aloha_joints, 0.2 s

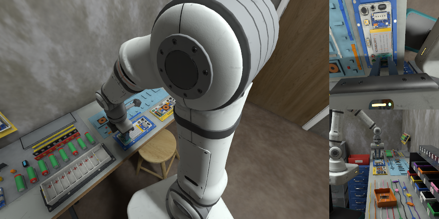R joints -26 2 132 0 45 94, 370 152 38, 0 0 -100, -92 -39 0, 18. Torso joints 349. Camera -3 120 557, 63 -26 -73, -38 -92 0
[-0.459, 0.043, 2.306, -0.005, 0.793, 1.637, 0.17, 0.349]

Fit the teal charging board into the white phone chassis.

[-0.461, 0.052, 2.314, -0.003, 0.778, 1.637, 0.11, 0.349]
